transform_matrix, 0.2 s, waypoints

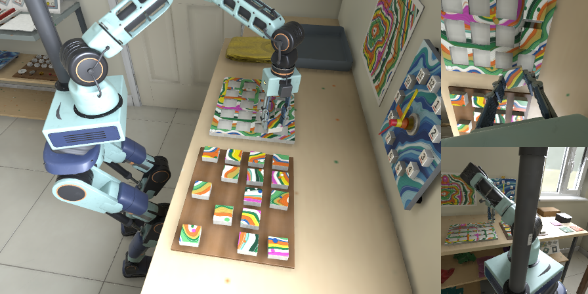R 574 -131 77, -1 0 -100, 100 2 -1, 47. Camera 270 -843 712, 13 70 -70, 98 -18 -1
matrix: -0.024 1.000 -0.010 0.574 1.000 0.024 0.001 -0.131 0.001 -0.010 -1.000 0.077; gripper: 0.047

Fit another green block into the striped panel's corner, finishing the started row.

matrix: 0.248 0.969 0.001 0.600 0.969 -0.248 0.005 -0.118 0.005 -0.001 -1.000 0.069; gripper: 0.039
